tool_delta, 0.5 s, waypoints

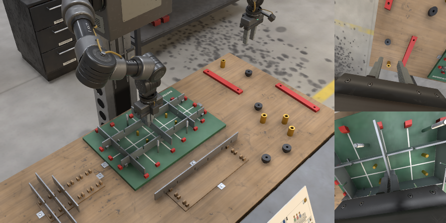R -66 1055 1081, 0 100 0, 74 0 67, 4. L 375 919 1487, 0 100 0, -71 0 -70, 40. Base. Camera 1124, 0 68 74, 100 -1 0

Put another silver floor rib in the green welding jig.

R500500528500500500496 L500500500 B500500500
